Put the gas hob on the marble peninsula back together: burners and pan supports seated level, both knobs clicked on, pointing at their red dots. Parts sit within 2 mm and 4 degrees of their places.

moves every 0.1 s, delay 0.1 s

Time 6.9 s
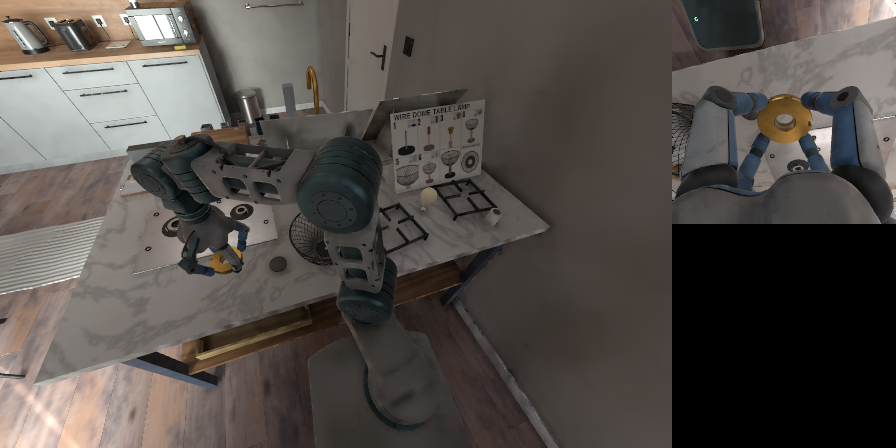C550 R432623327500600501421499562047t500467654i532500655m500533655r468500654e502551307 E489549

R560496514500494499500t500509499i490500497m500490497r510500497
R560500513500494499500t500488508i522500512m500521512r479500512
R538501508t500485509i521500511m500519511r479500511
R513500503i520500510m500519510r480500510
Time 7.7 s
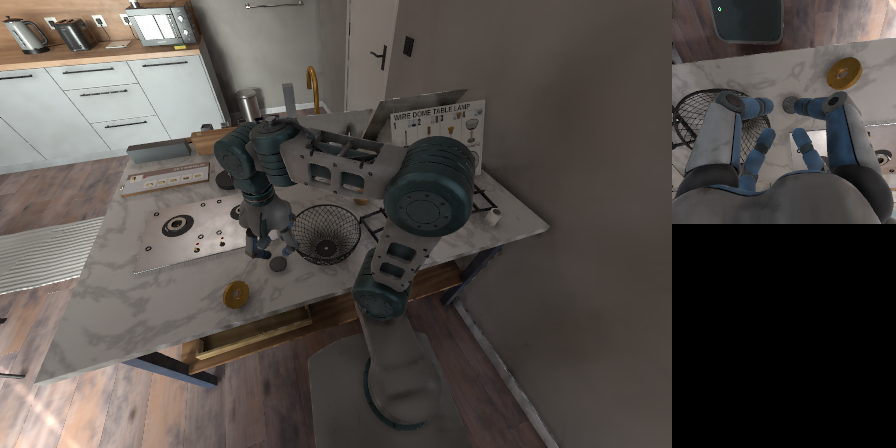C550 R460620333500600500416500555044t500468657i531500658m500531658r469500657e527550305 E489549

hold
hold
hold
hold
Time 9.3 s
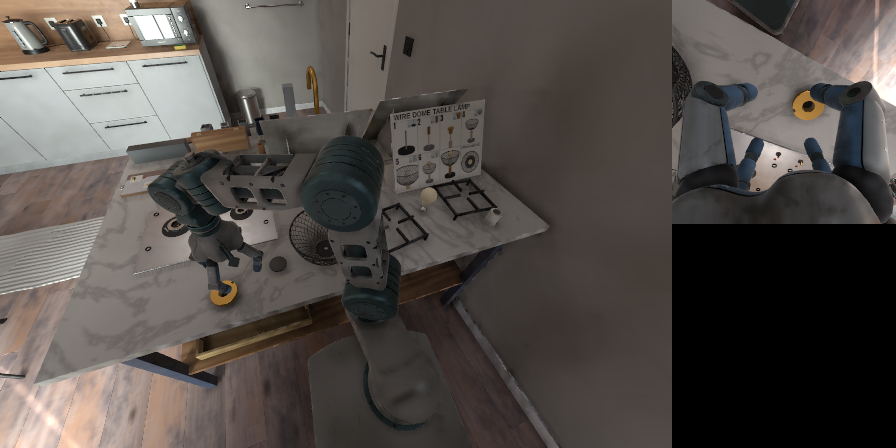C550 R428635324501600500400501494097t500442658i558500658m500558658r443500657e494553309 E489549

R474514493500485501500
R483516495500490501500
R491518497500495501500
R496515499
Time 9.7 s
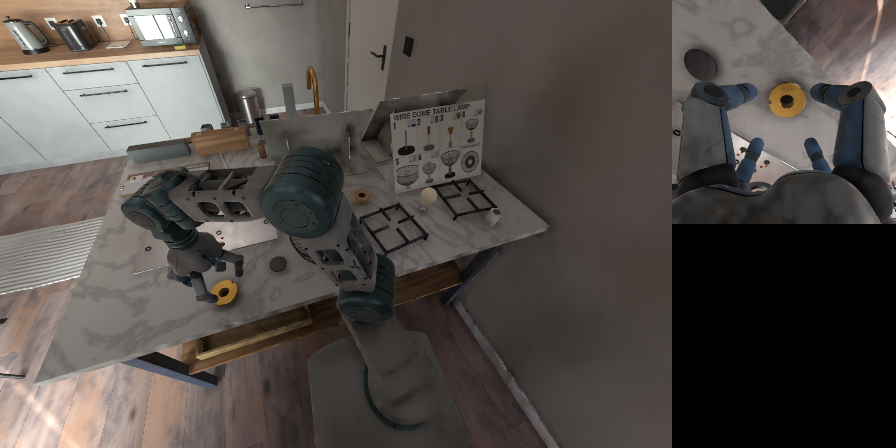C550 R418641321500600500403500475097t500442658i558500658m500558658r443500657e486556309 E489549

R499510500
R501505500500500500500
hold
hold
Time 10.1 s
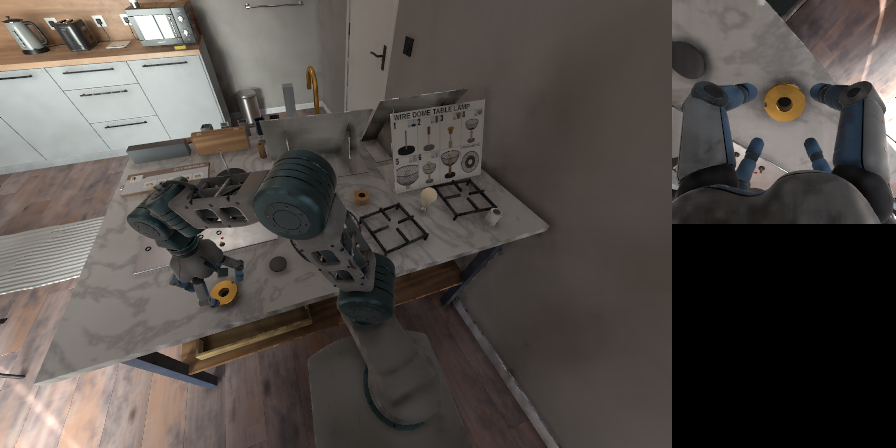C550 R417646321500600500404500473097t500442658i558500658m500558658r443500657e484557309 E489549

hold
R500505500
R500511499
R501519499500499500500
R501525499
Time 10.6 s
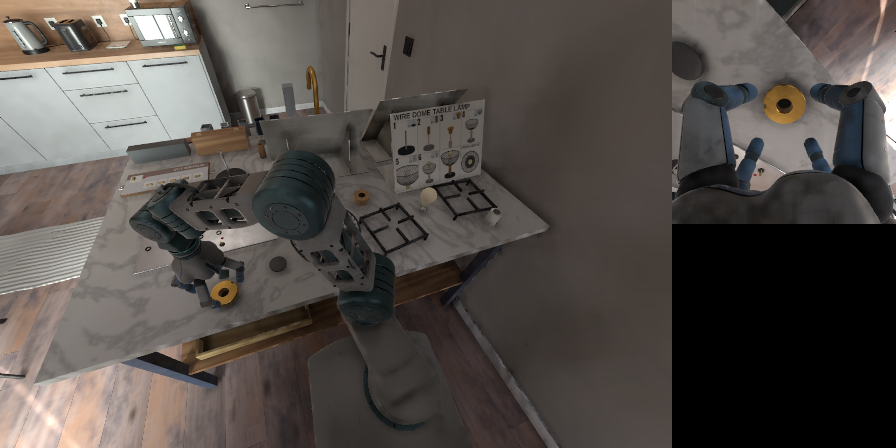C550 R417648321500600500404500473097t500442658i558500658m500558658r443500657e484557309 E489549

R501525499
R500521500
R500515500
R501509500
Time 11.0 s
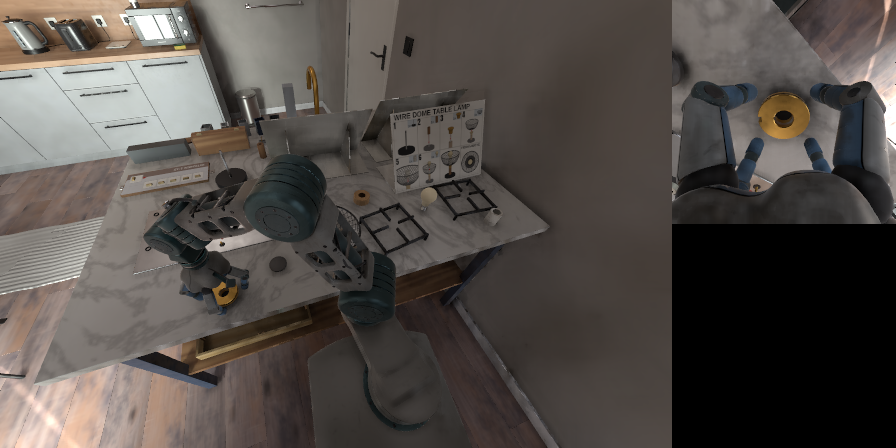C550 R417658320500600500404500472097t500442658i558500658m500558658r443500657e480559310 E489549

hold
R500500500
hold
R500500500
Rt500506500i494500500m500494500r506500500
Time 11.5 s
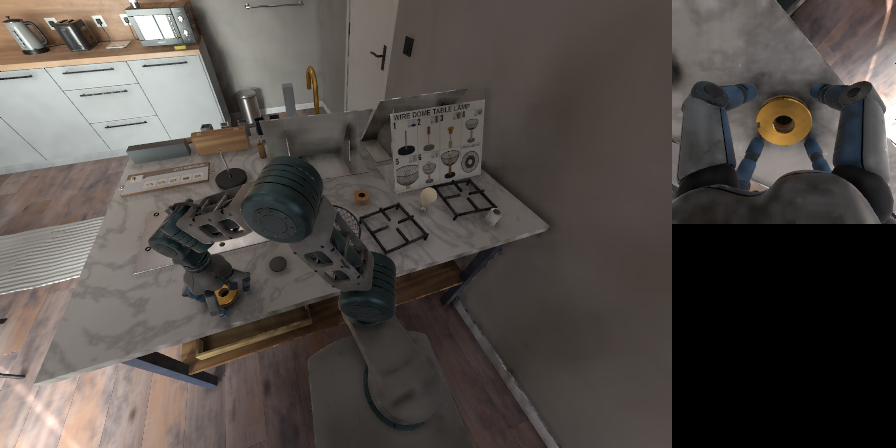C550 R417661320500600500404500472097t500442658i558500658m500558658r443500657e479560310 E489549

Rt500512500i488500500m500488500r512500500
Rt500512500i488500500m500488500r512500500
Rt500512500i488500500m500488500r512500500
Rt500512500i488500500m500487500r512500500
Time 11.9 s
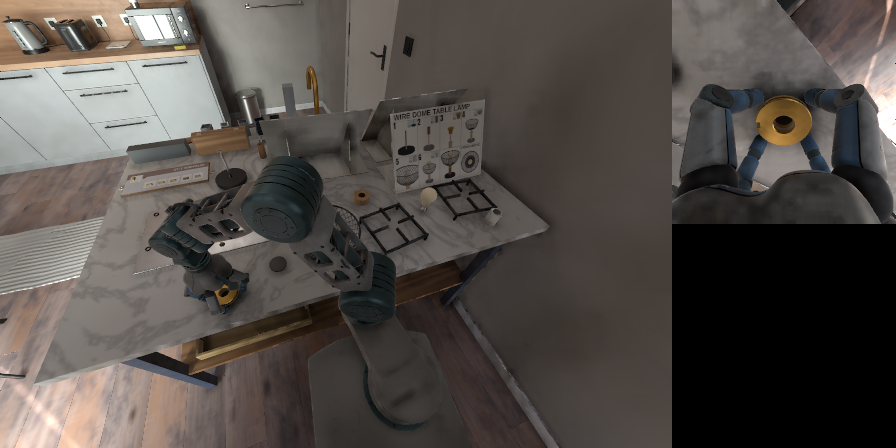C550 R417661320500600500404500472076t500453658i548500658m500548658r453500658e479560310 E489549

Rt500512500i488500500m500491500r501500500
Rt500504499i493500498m500492498r507500498
Rt500513495i480500493m500478493r522500493
Rt500521491i468500486m500465486r535500486
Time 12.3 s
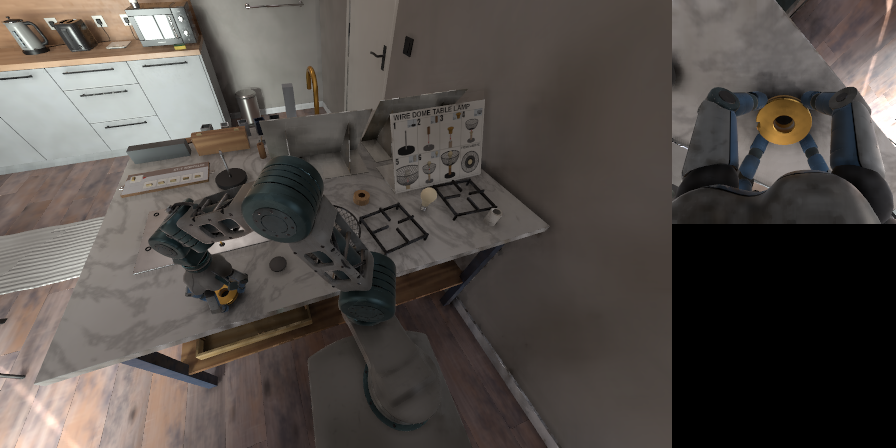C550 R417660320500600500404500472069t500457659i544500658m500545659r455500658e479560310 E489549

Rt500524490i464500484m500463484r537500485
Ri465500485
Rt500523492
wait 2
R500493500
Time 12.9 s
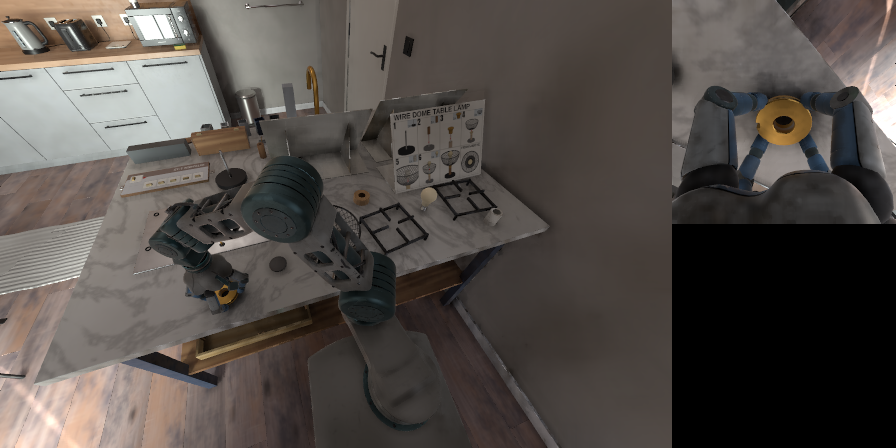C550 R417661320500600500404500472067t500458657i542500657m500544658r456500657e479560310 E489549

R500485500
R500472500
R500460500
R500453500
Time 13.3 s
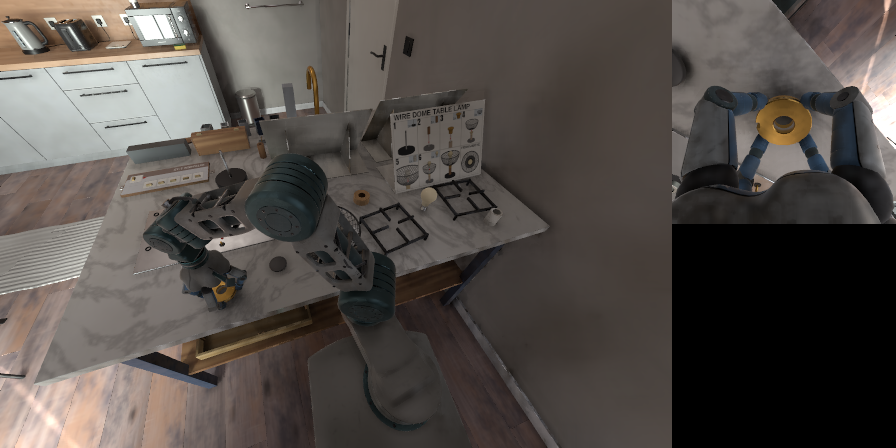C550 R417654320500600500404500472067t500458657i542500657m500544658r456500657e482558309 E489549

R500452500
R500459500
R500468500
R500478500
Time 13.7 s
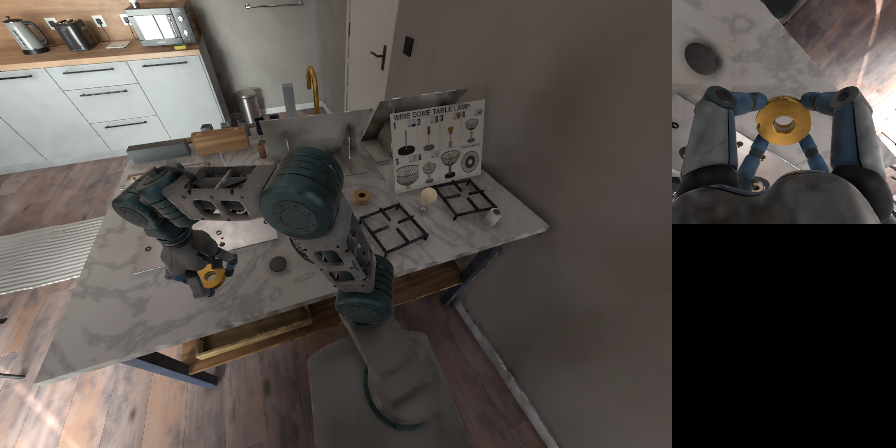C550 R417633321500600500404500472067t500458657i542500657m500544658r456500657e488555308 E489549

R500487499
R500494499
R500498500
hold
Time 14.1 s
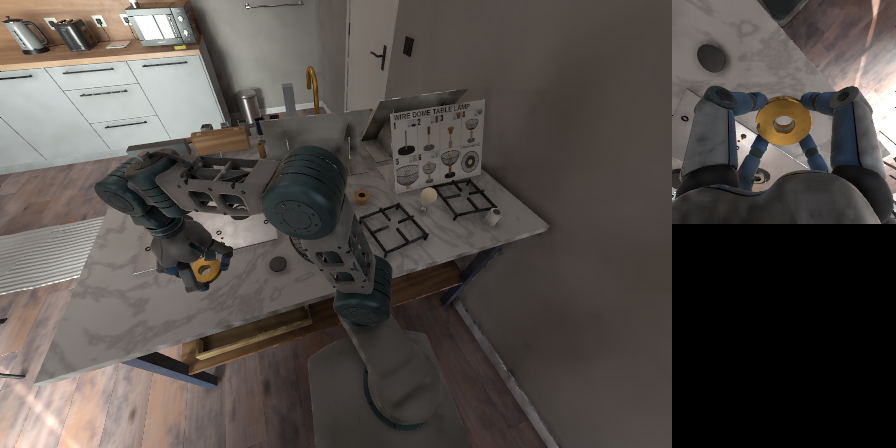C550 R417628320500600500404500472067t500458657i542500657m500544658r456500657e488554307 E489549

hold
hold
R501499502500501500500m499463484
R503499507500504500500m499463484
R506499515500508500500m499463484
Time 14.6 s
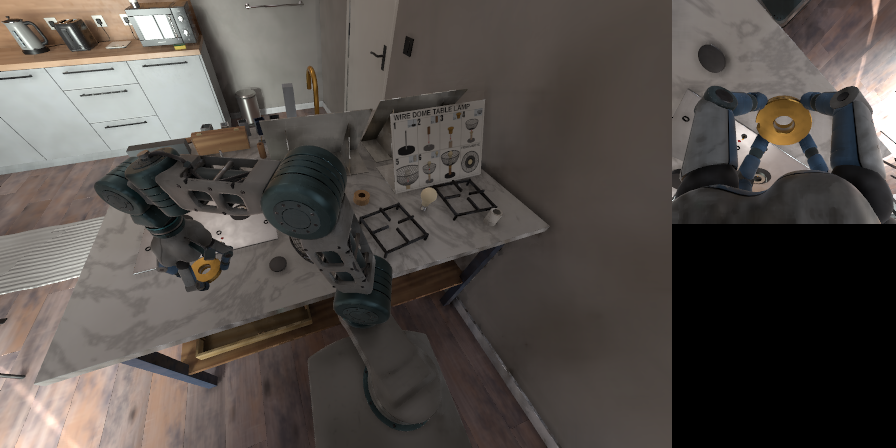C550 R418628321500600500404500473067t500458657i542500657m500544658r456500657e488554307 E489549

R509498522500511500500m499463484
R513497528500515500500m499463484
R517497534500519500500m498463484e509497506
R523497539500523500500m498463484e510496505
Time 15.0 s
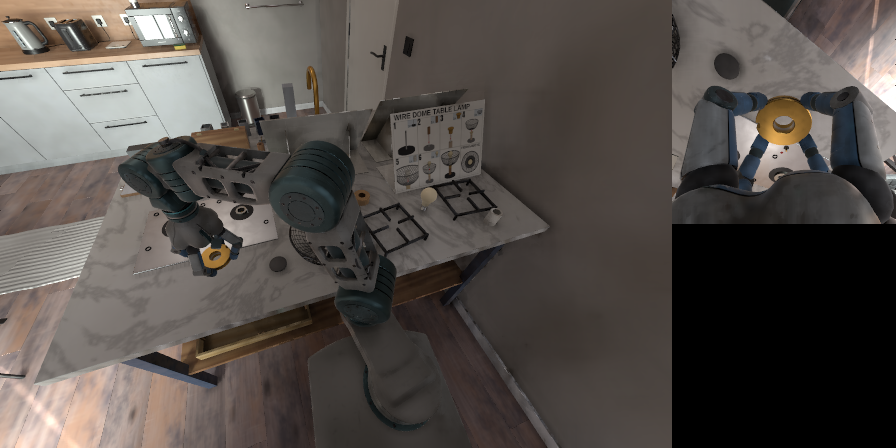C550 R422627332500600500400500493067t500458657i542500657m500544658r456500657e490554310 E489549

R528496542501526500500m498463484e512497506
R534496546501530500500m498463484e514497506
R541496548500533500500m498463484e515497506
R547496546500535500500m498463484e516497504
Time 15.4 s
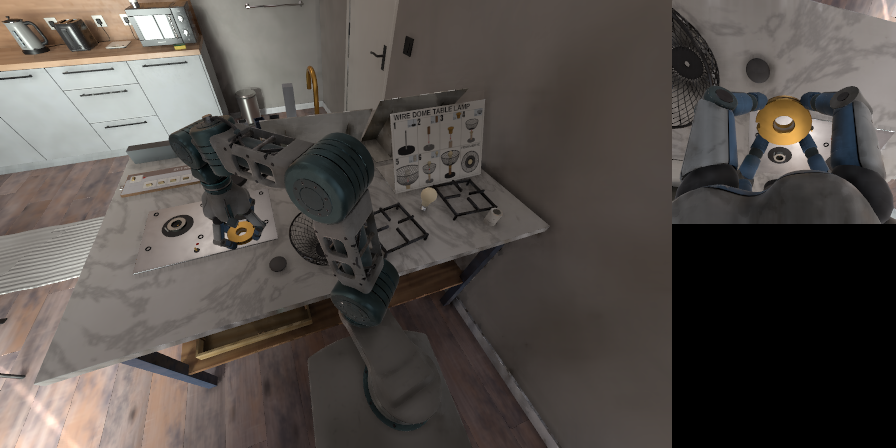C550 R438626353500600500408500540067t500458657i542500657m500544658r456500657e497552313 E489549

R553495544501537499500m498463484e517496501
R559496540501539499500m498463484e517496499
R564497536500541500500m498463484e517497497
R568496530500542500500m498463484e516498494
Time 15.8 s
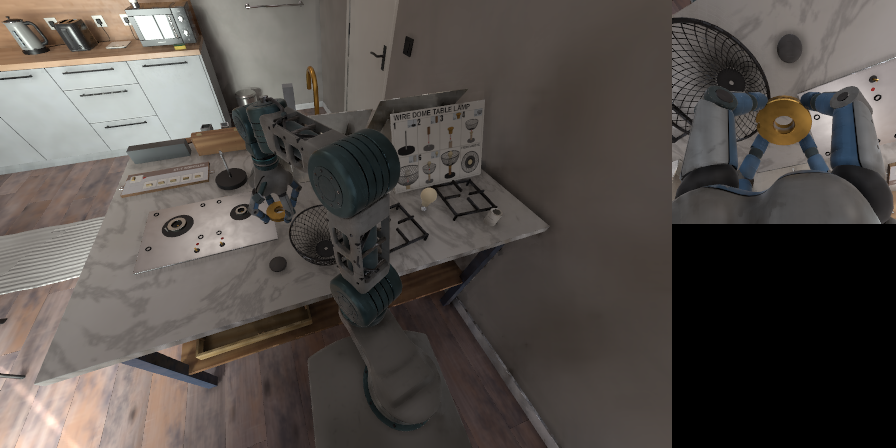C550 R459624369500600500440500580067t500458657i542500657m500544658r456500657e503551314 E489549

R571496523500543499500m498463484e514498492
R572497515500543499500m498463484e512498489
R572498507500543499500m498463484e510498487
R571498500500543499500m498463484e508498486
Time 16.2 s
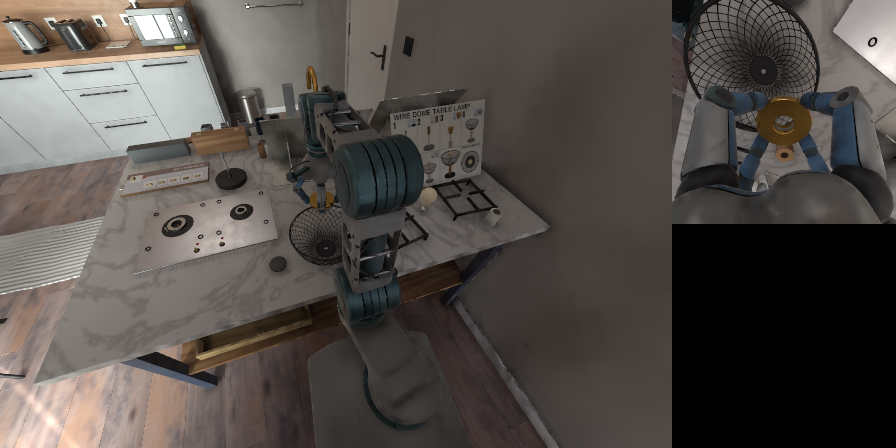C550 R490623378499600500501500600067t500458657i542500657m500544658r456500657e510550310 E489549

R568498493500543499500m498463484e505499486
R564498487500542499500m498463484e502499486
R558498482500540499500t500522493m498463484e499500486
R553499479500538499500m498463484e497500487
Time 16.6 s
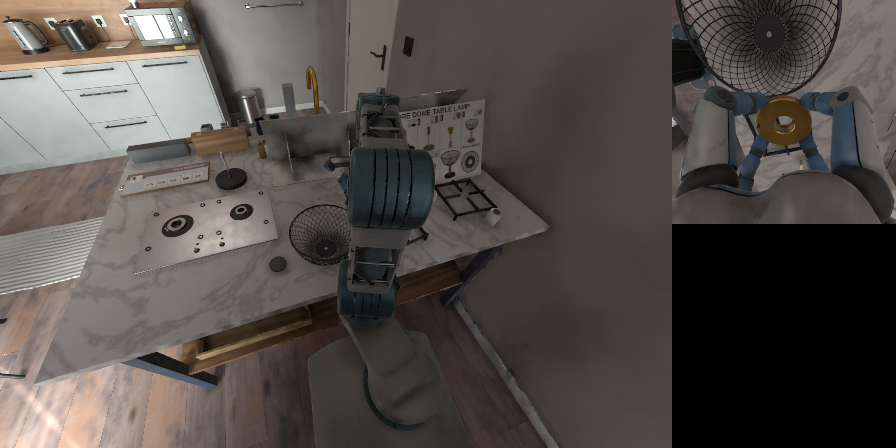C550 R519623375499600500561501579067t500458657i542500657m500544658r456500657e513550304 E489549

R547500476499536499500m498463484e495501489
R541500474499533499500m497463484e494500490
R535500474499530499500m497463484e493500491
R530499475499527499500m497463484e493501493
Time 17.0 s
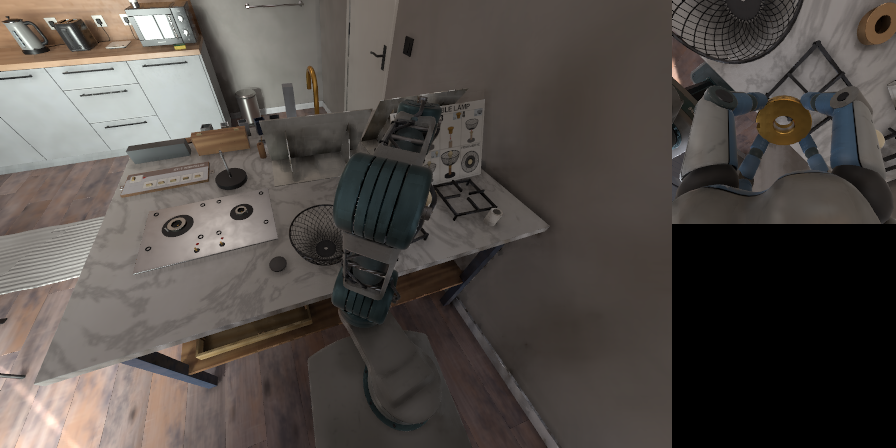C550 R539623364499600500593501537067t500458657i542500657m500544658r456500657e511550299 E489549

R524500477499524499500m497463484e493501494
R518500480500520499500m497463484e493501495
R514500483500516499500m497463484
R510500487499512499500m497463484
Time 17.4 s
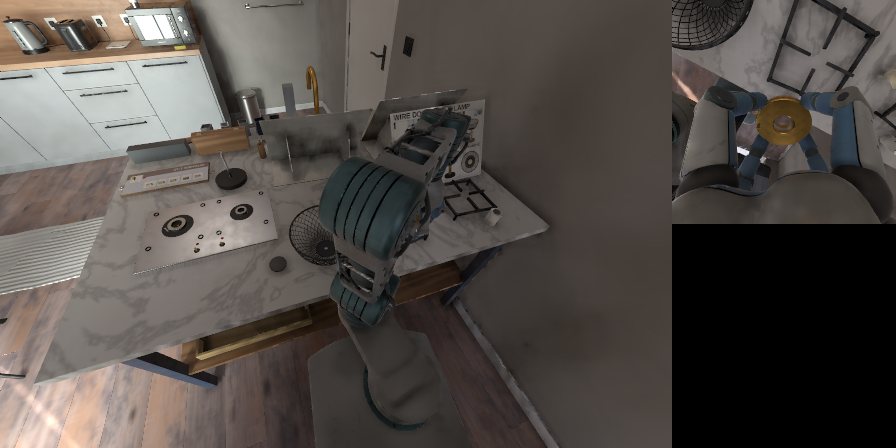C550 R550623354500600501600500501067t500458657i542500657m500544658r456500657e507550296 E489549

R507500491499508500500m497463484
R504500495499505500500m497463484
Rm497463484
Rm497463484
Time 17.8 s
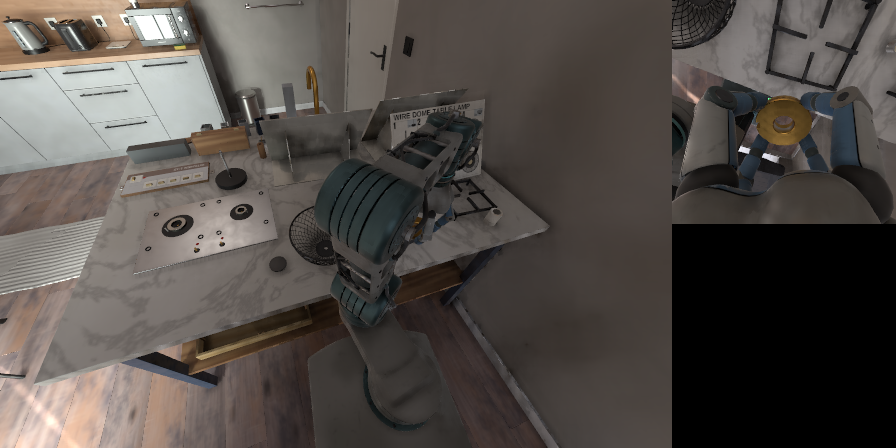C550 R552623351500600500600500492067t500458657i542500657m500544658r456500657e507550296 E489549

Rm497463484
Rm497463484
R500499500m497463484
R500494500m497463484e499493500
R500486500m497463484e499485500
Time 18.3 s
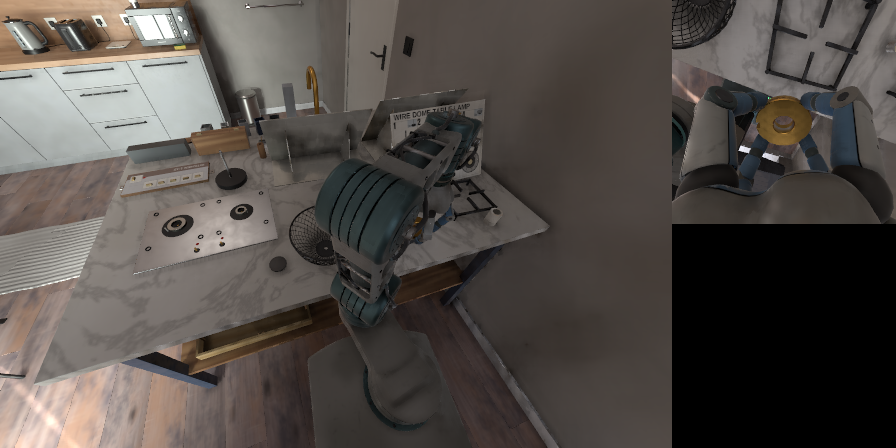C550 R552623351500600500600500493067t500458657i542500657m500544658r456500657e507550295 E489549

R500480500m497463484e499480500
R500480500m497463484e499479500
R500484500m497463484e500483500
R500492500m497463484e500492500
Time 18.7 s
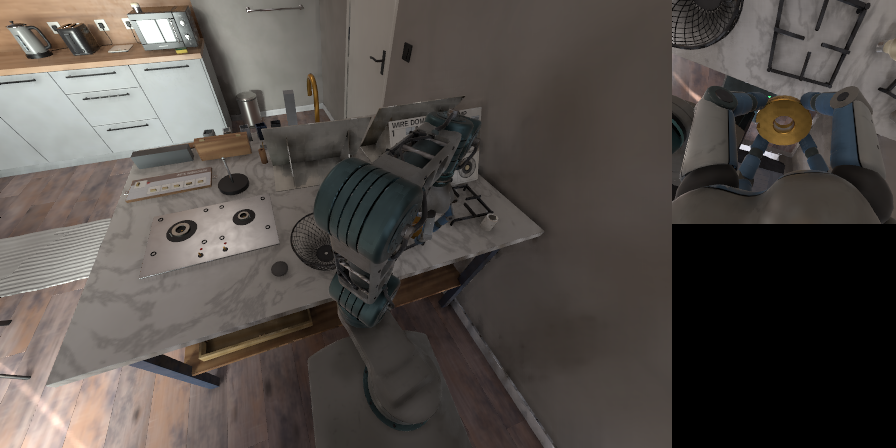C550 R552623351500600500600500493067t500458657i542500657m500544658r456500657e507550296 E489549

Rm497463484
Rm497463484
Rm496463484
Rm496463484
Rm496463484
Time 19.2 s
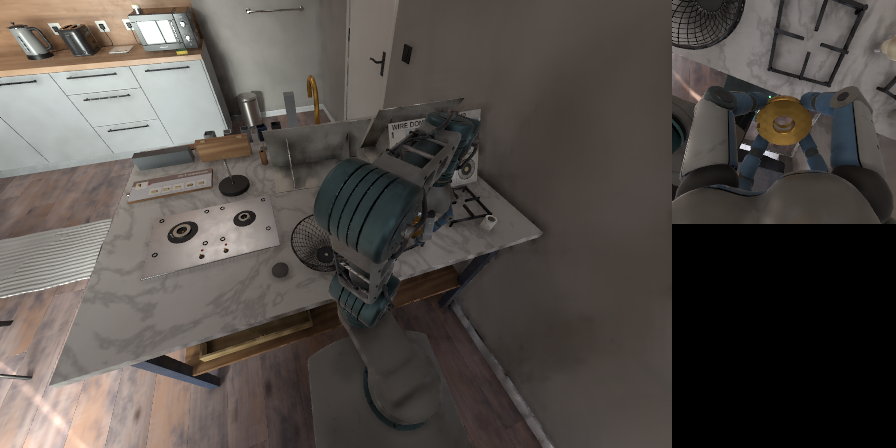C550 R552623351500600500600500493067t500458657i542500657m500544658r456500657e507550296 E489549

Rm496463484 B500500503
Rm496463484r537500485 B500500509
Rm496463484 B500500517
Rm496463484 B500500524
Rm496463484 B500500531
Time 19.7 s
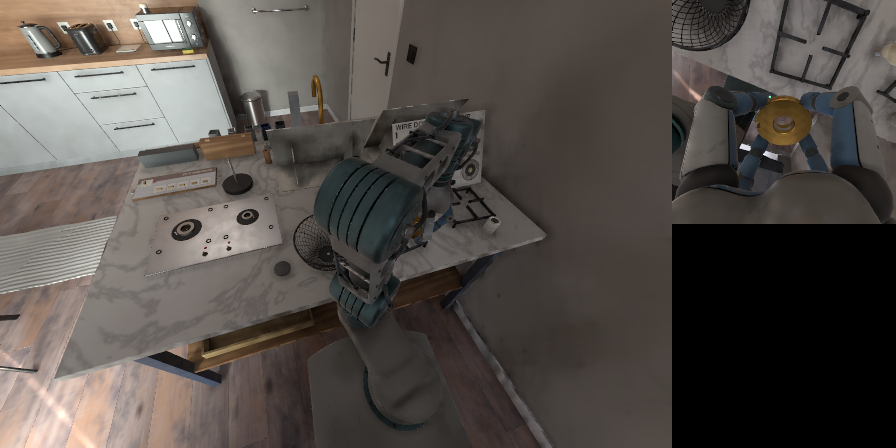C550 R552623351500600500600500493067t500458657i542500657m500544658r456500657e506550295 E489549

Rm496463483 B500500537
Rm496463483 B500500543
R499499500m496463483 B500500548
Rm496463484 B500500554
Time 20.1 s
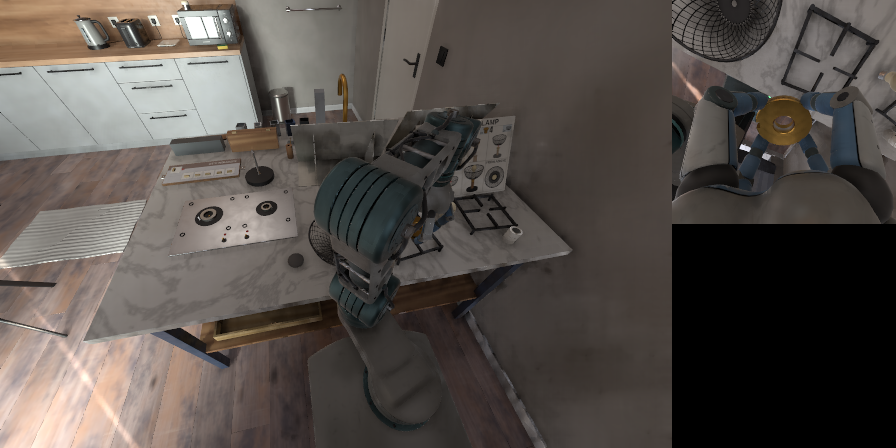C550 R552623351500600500600500493067t500458657i542500657m500544658r456500657e507550296 E489549

Ri466500486m496463484 B500500559
Rm496463484 B500500564
R500500500m496463484 B500500568
Rm496463484 B500500571
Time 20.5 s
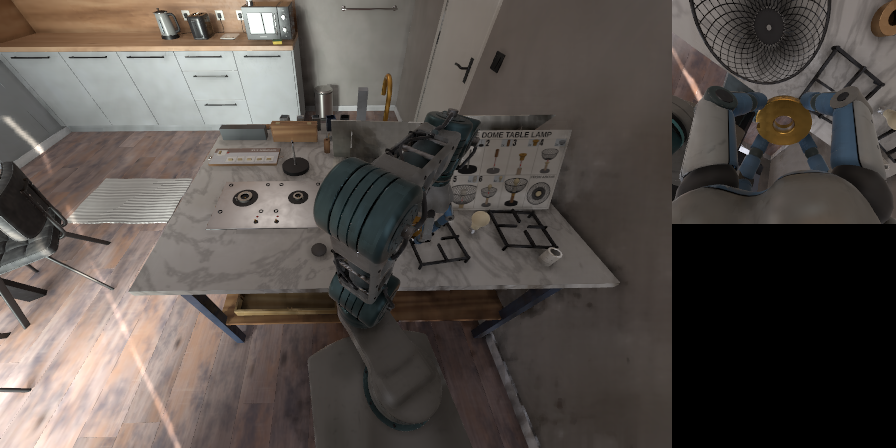C550 R551623351500600500600500493067t500458657i542500657m500544658r456500657e506550296 E489549

Rm496463484 B500500574
Rm496463484 B500500577
Rm496463484 B500500580
R500499500500499500500m496463484 B500500582
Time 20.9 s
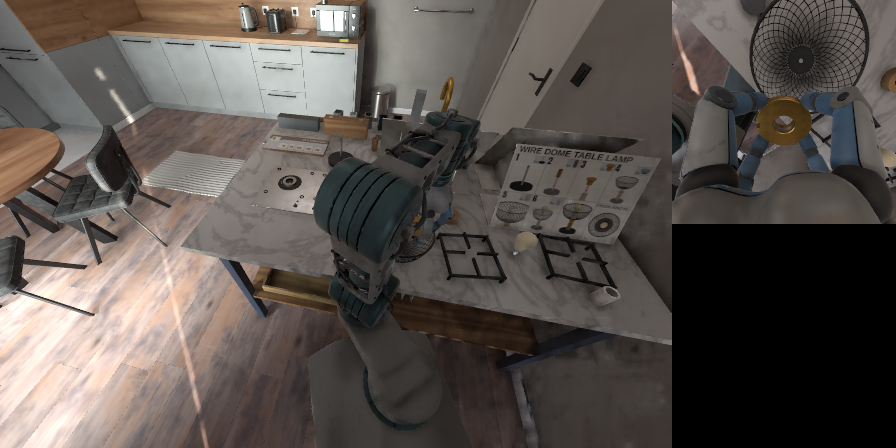C550 R551623351500600500600500493067t500458657i542500657m500544658r456500657e507550296 E489549

Rm496463484 B500500582
Rm496463484 B500500582
Rm496463484 B500500582
Rm496463484r538500484 B500500581
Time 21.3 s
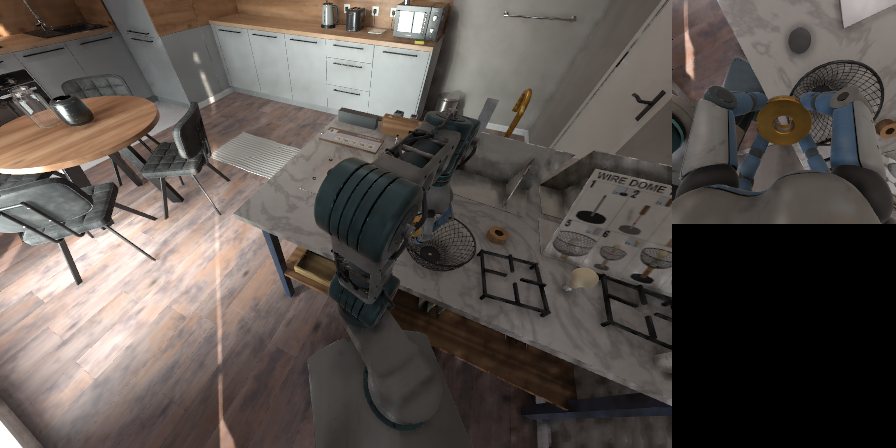C550 R551623351500600500600500493067t500458657i542500657m500544658r456500657e505550295 E489549

Rm496463484 B500500579
Rm496463484 B500500577
Rm496463484r537500485 B500500575
Rm496463484 B500500572
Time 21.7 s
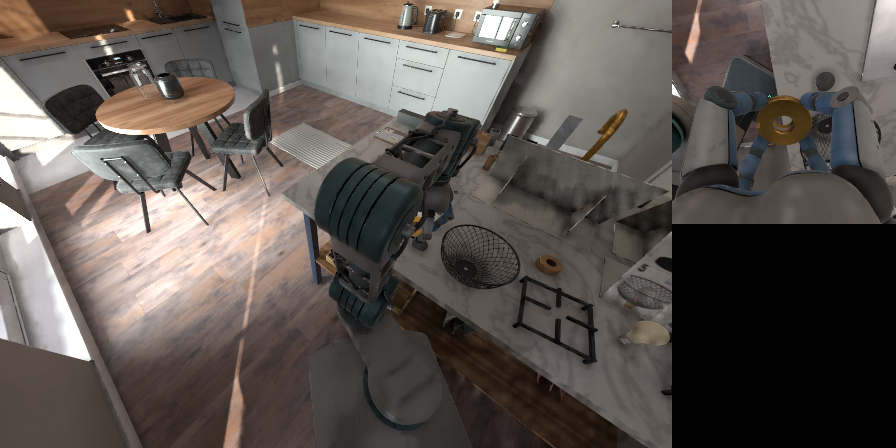C550 R551623351500600500600500493067t500458657i542500657m500544658r456500657e507550296 E489549

Rm496463483 B500500567
Ri467500486m496463484r538500484 B500500562
Rm496463484 B500500558
Rm496463483 B500500553
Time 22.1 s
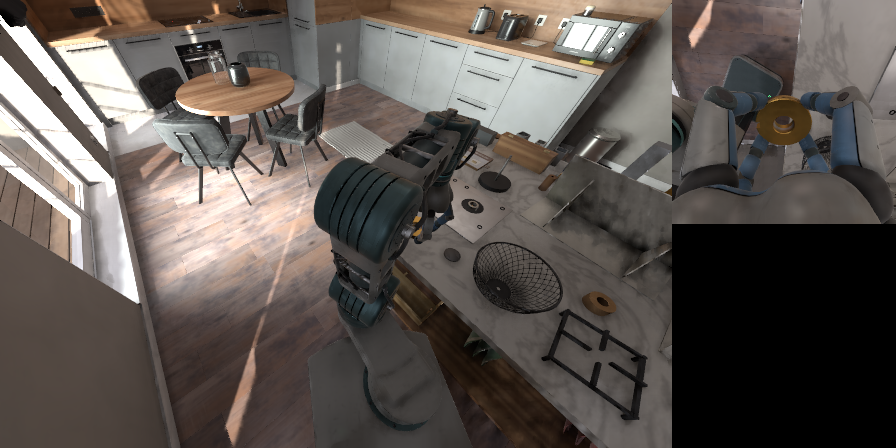C550 R551623351500600500600500493067t500458657i542500657m500544657r456500657e507550296 E489549

Rm496463483r537500484 B500500547
Rm496463483 B500500541
Rm496463484r537500485 B500500535
Rm496463484r536500485 B500500529
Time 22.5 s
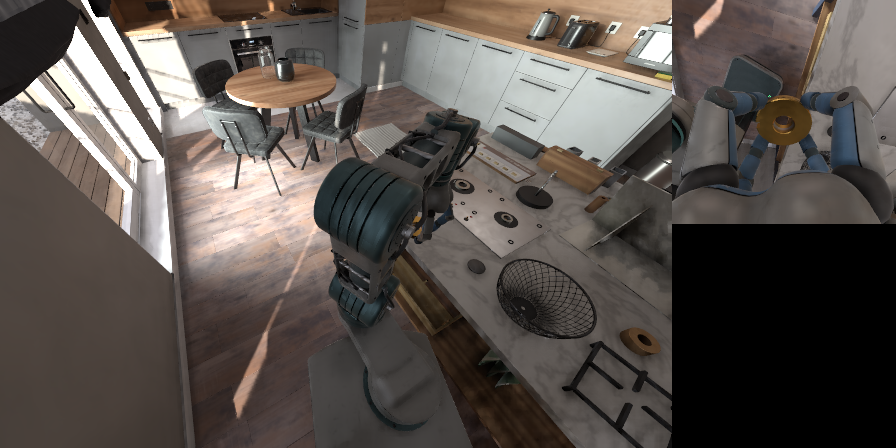C550 R551623351500600500600500493067t500458657i542500657m500544657r456500657e507550296 E489549

R501500500m496463484 B500500522
Rm496463484 B500500515
R501500499500501500500m496463484 B500500508
Rm496463484
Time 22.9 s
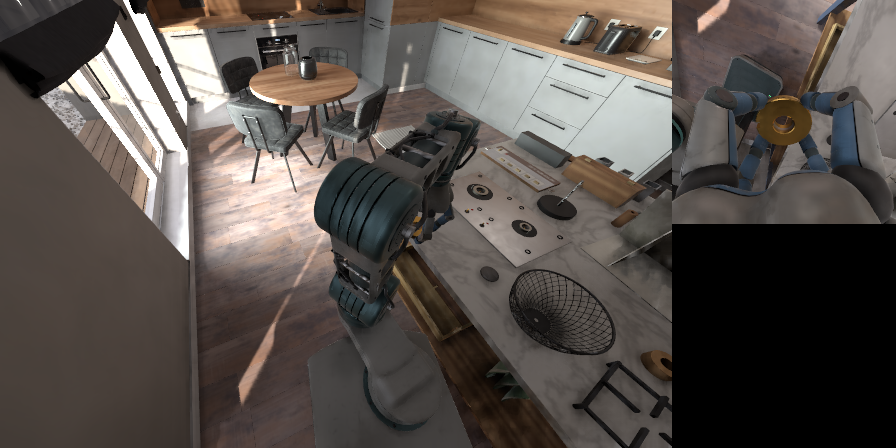C550 R552623351500600500600500493067t500458657i542500657m500544657r456500657e507550296 E489549

Rt500521493m495463484
Rm495463484
Rm495463484
Rm495463483
Rm495463483
Rm495463483
Rm495463484
Rm495463484
Rm495463484
Rm495463484
Rm495463484 B503500500
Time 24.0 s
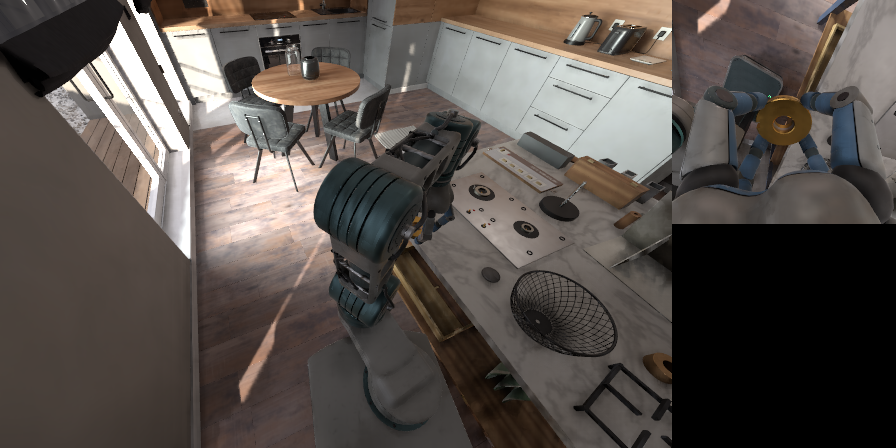C550 R552623351500600500600500493067t500458657i542500657m500544657r456500657e507550296 E489549

Rm495463483 B508500501
Rm495463483 B513500502
Rm495463483 B519500503
Rm495463484 B524500504
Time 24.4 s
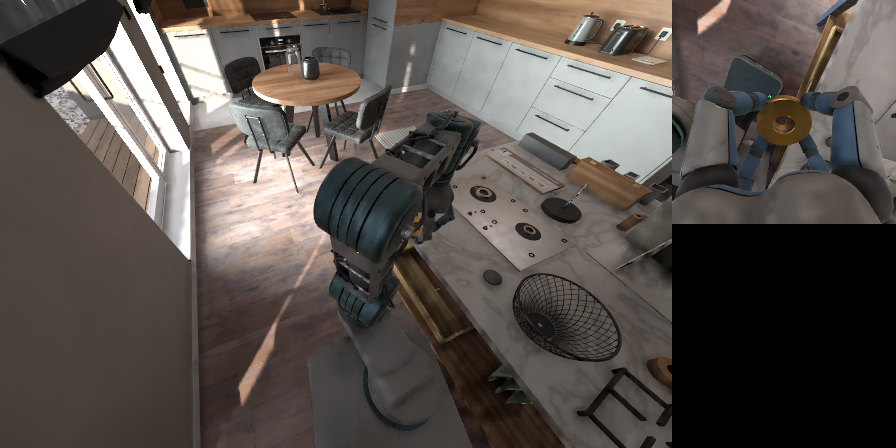C550 R552623351500600500600500493067t500458657i542500657m500544657r456500657e506550296 E489549

Rm495463484 B530500505
Rm495463484 B535500506
Rm495463483 B540500507
Rm495463483 B545500507
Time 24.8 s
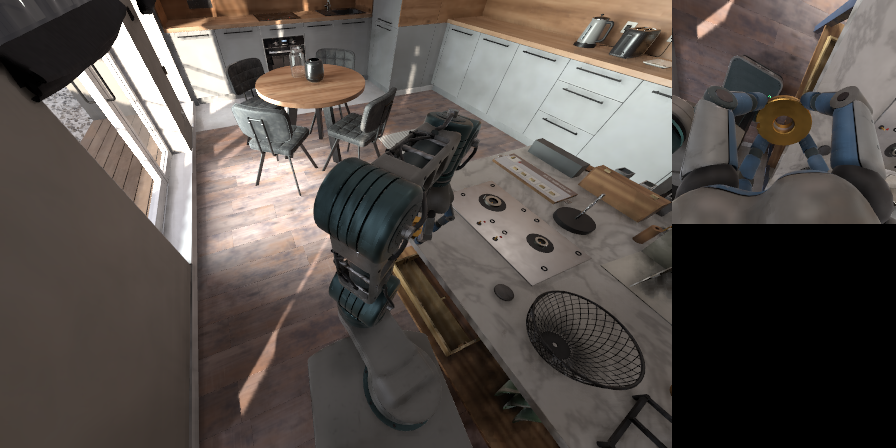C550 R552623351500600500600500493067t500458657i542500657m500544657r456500657e506550296 E489549

Rm495463484 B549500508
Rm495463484 B553501508
Rm495463484 B557501509
Rm495463484 B560501508
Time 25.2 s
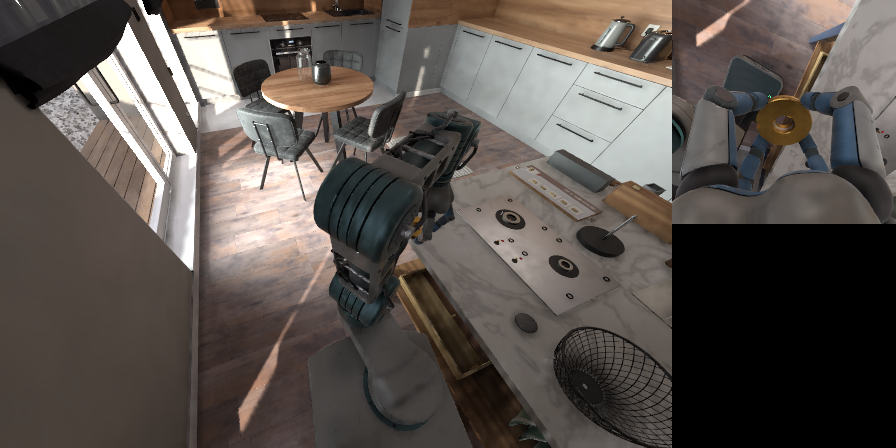C550 R552623351500600500600500493067t500458657i542500657m500544657r456500657e506550296 E489549

Rm495463484 B563501508
Rm495463484 B566501508
Rm495463484 B568501509
Rm495463484 B569501509
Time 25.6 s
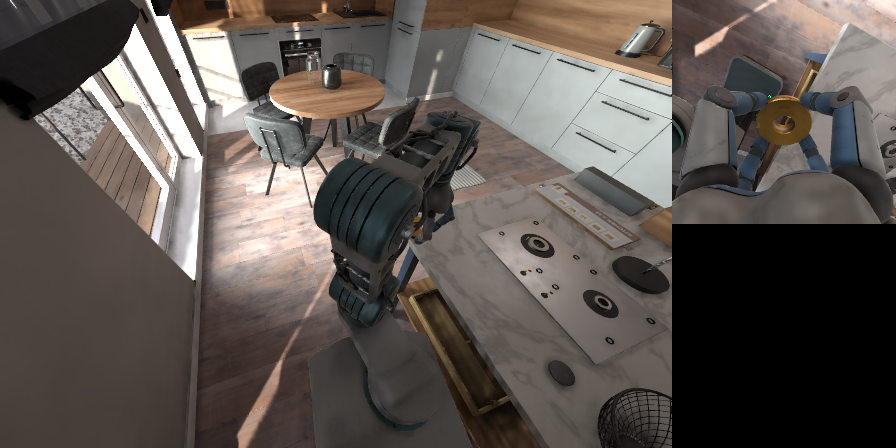C550 R552623351500600500600500493067t500458657i542500657m500544657r456500657e506550299 E489549

Rm495463484 B570501509
Rm495463484 B571501509
Rm495463484 B571501510
Rm495463484 B571501510
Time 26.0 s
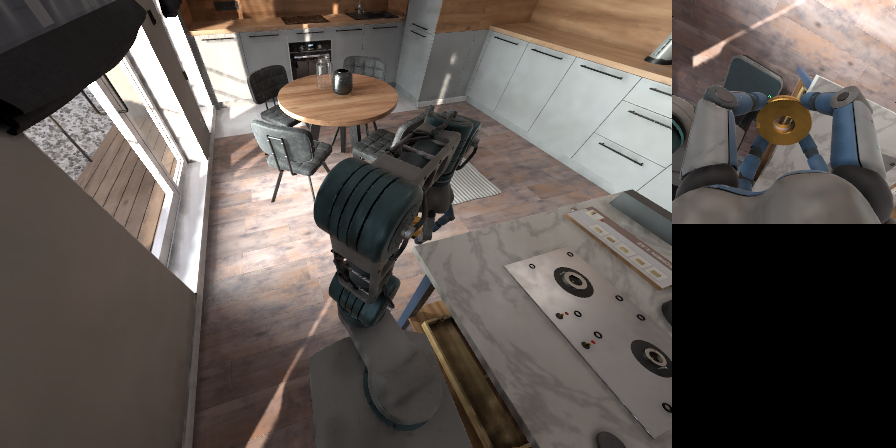C550 R552623351500600500600500493067t500458657i542500657m500544657r456500657e506550299 E489549

Rm495463484 B571501510
Rm495463484 B570500509
Rm495463484 B567500509
Rm495463484 B565501511
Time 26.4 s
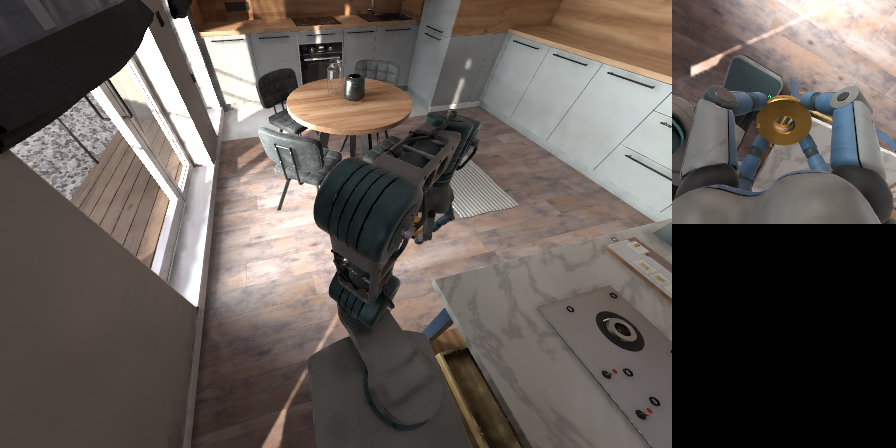C550 R552623351500600500600500493067t500458657i542500657m500544657r456500657e507550296 E489549

Rm495463484 B563501511
Rt499521494i468500487m495463484 B560500507
Rm495463484 B557500506
Rm495463484r537500485 B553500509
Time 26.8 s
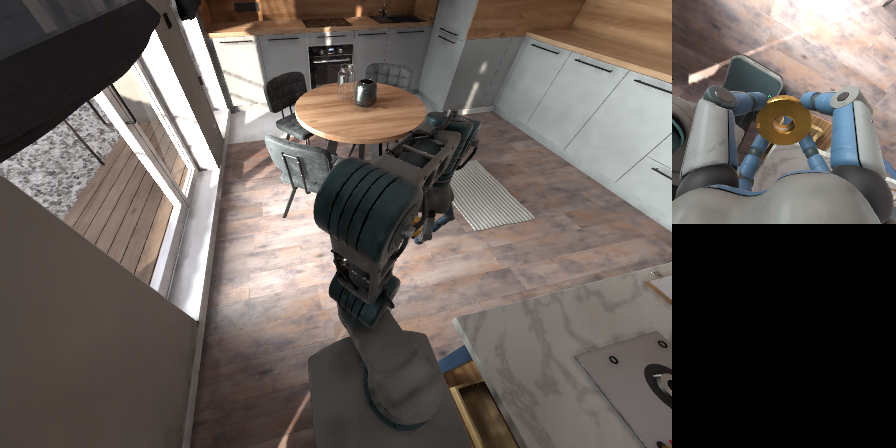C550 R552623351500600500600500493067t500458657i542500657m500544657r456500657e506550298 E489549

Rm495463484 B549500509
Rm495463484 B545500507
Rm495463484 B540500506
Rm495463484 B535500506
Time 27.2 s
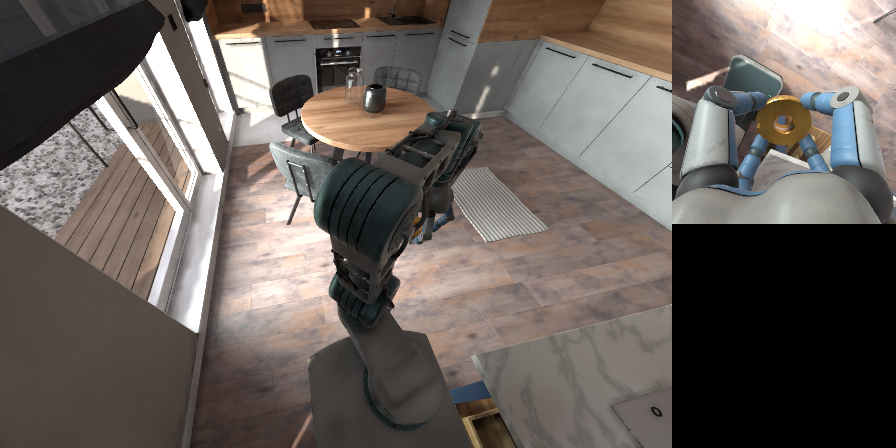C550 R552623351500600500600500493067t500458657i542500657m500544657r456500657e506550297 E489549

Rm495463484 B530500505
Rm495463484 B525500504
Rm495463484 B520500503
Rm494463484 B514500502
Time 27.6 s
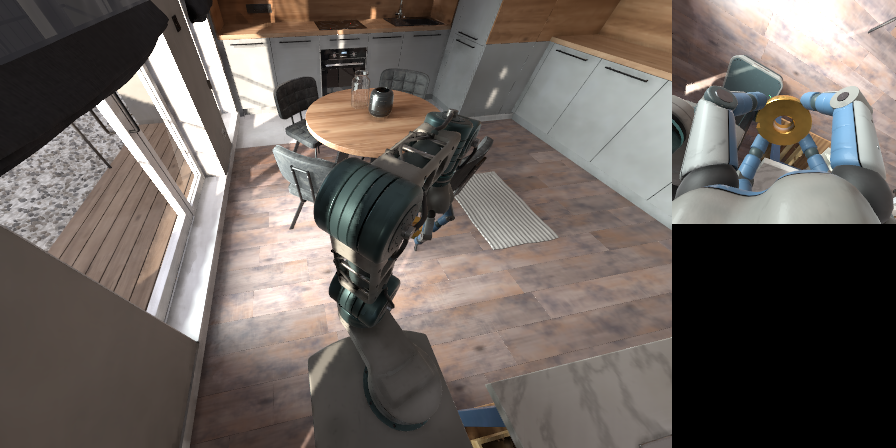C550 R552623351500600500600500493067t500458657i542500657m500544657r456500657e506550296 E489549

Rm494463484 B507500502
Rm494463484
Rm494463484
Rm494463484
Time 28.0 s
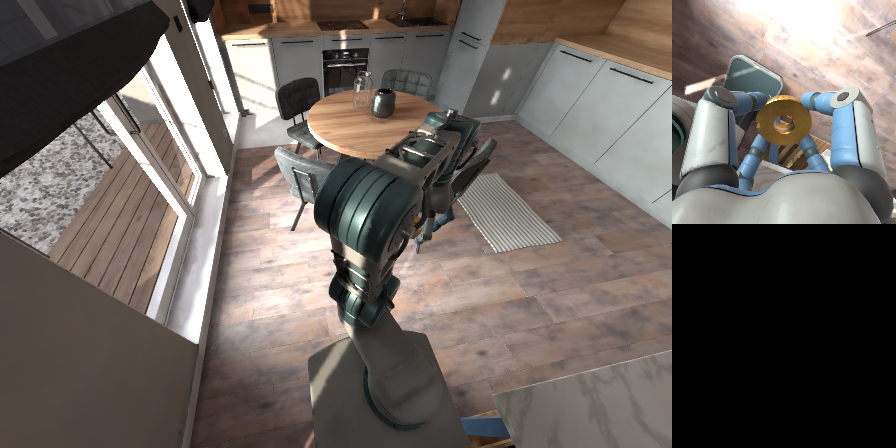C550 R552623351500600500600500493067t500458657i542500657m500544657r456500657e507550296 E489549

Rm494463484
Rm494463484
Rm494463484
Rm494463484
Rm494464484
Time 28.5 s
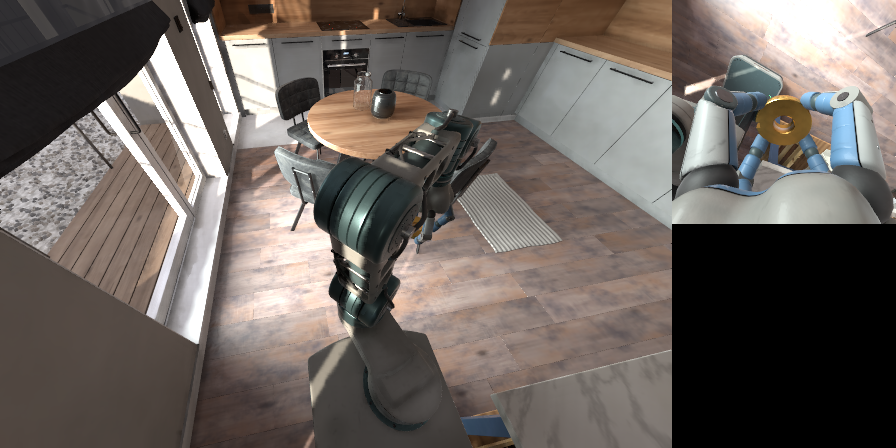C550 R552623351500600500600500493067t500458657i542500657m500544657r456500657e507550296 E489549

Rm494464484
Rm494464484
Rm494464484
Rm494464484 B501500498
Rm494464484 B503500493
Rm494464484 B506500485
Rm494464484 B509500478
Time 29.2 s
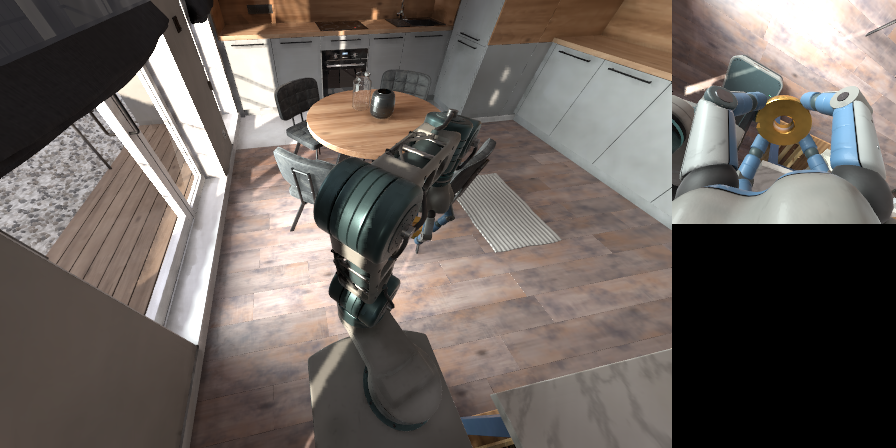C550 R552623351500600500600500493067t500458657i542500657m500544657r456500657e507550297 E489549

Rm494464484 B512500472
Rm494464484 B515500466
R501500500m494464484 B518499460
Rm494464484 B520499454
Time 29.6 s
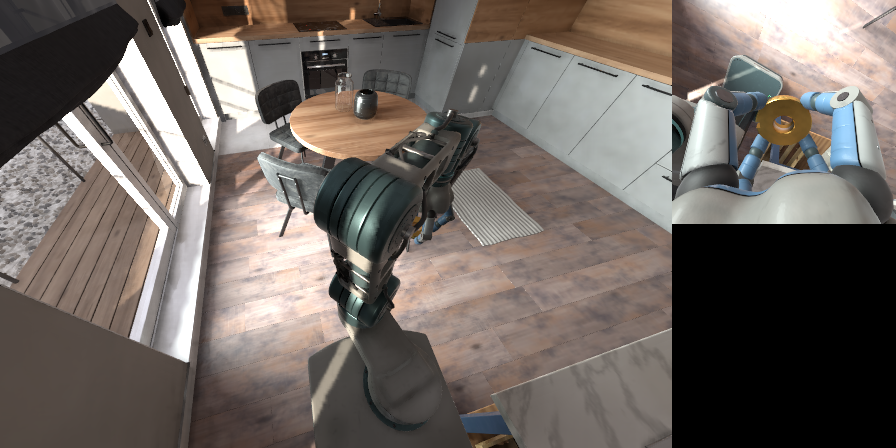C550 R552623351500600500600500493067t500458657i542500657m500544657r456500657e507550296 E489549

Rm494464484 B522499450
Rt499522493m494464484 B524499445
Rt499522493m494464484 B526498439
Rt499522493m494464484 B529498435
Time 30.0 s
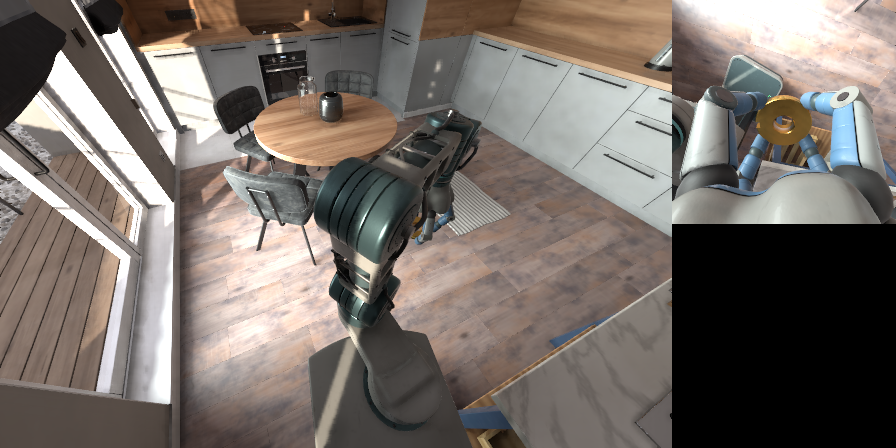C550 R552623351500600500600500493067t500458657i542500657m500544657r456500657e508550298 E489549

Rm494464484 B530498433
Rm494464484 B531498430
R501499500m494464484 B533498425
Rm494464484 B534497423
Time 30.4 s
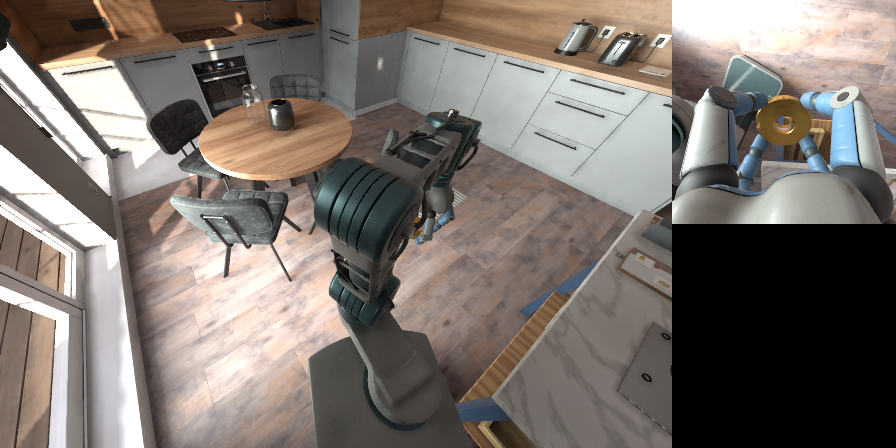C550 R552623351500600500600500493067t500458657i542500657m500544657r456500657e507550296 E489549

Rm494464484 B535497420
Rm494464484r536499485 B536497421
Rm494464484r536499485 B536497421
Rm494464484r537499485 B536497419
